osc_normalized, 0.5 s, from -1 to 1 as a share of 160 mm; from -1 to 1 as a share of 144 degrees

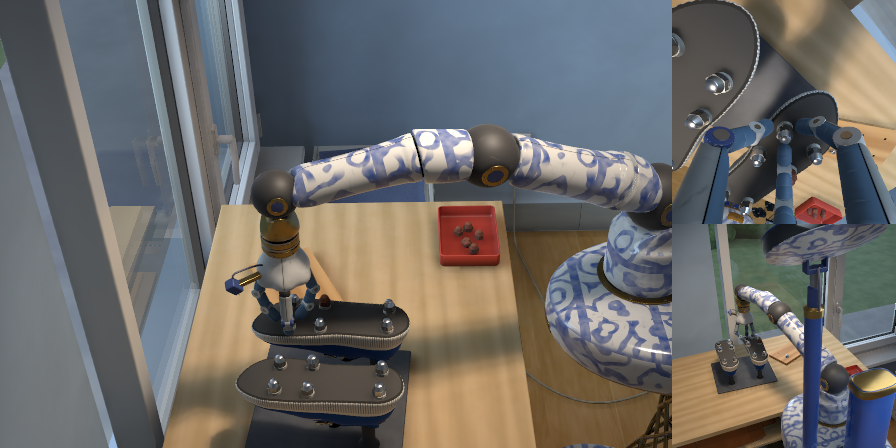R 671 156 177, 1 0 -100, 12 -99 0, 29, tips 0 -22 146, 20 12 146, -19 11 146. Base. Camera 473 1354 1278, 7 -80 -60, -100 -5 -6

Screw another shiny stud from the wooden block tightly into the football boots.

[-0.001, 0.000, 0.014, -0.003, -0.002, 0.435, 0.58, 0.000, 0.000, 0.000, 0.000, 0.000, 0.000, -0.007, -0.005, 0.009, 0.000, 0.000, 0.000]
